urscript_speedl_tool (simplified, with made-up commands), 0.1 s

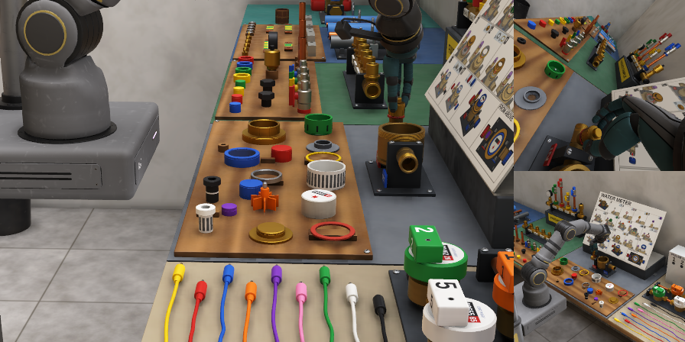R 224 338 1324, 0 100 -1, 39 1 92, 29, tips 13 18 104, 20 60 105, 5 60 105. Base. Camera 1264, 0 32 95, 100 0 0

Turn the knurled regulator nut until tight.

speedl(in_tool([0.003, -0.009, 0.012, 0.00, -0.01, -1.03]), a=5)
rq_move(186)
set_thumb([0.001, -0.038, 0.001])
set_index([0.000, 0.000, 0.000])
set_middle([0.000, 0.000, 0.000])
set_base([0.000, 0.000, 0.00])
